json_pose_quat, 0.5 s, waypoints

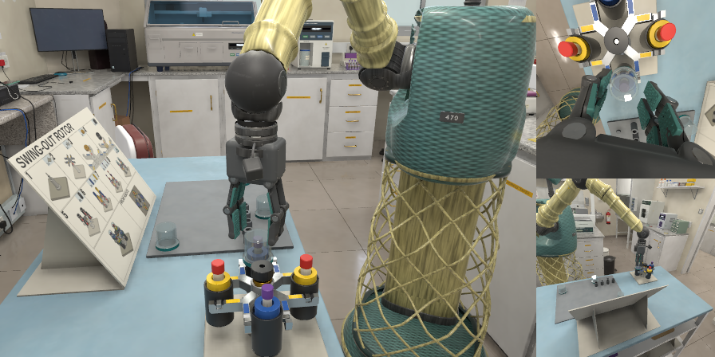R 873 -257 162, 1 0 -100, 11 -99 0, 53. Camera 1387 5 475, -84 -40 -37, -43 90 1
{"arm": {"position": [0.873, -0.257, 0.162], "rotation": [0.001, -0.998, -0.056, -0.005], "gripper": 0.053}}

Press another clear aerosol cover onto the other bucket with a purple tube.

{"arm": {"position": [0.843, -0.348, 0.186], "rotation": [0.002, -0.998, -0.056, -0.004], "gripper": 0.063}}
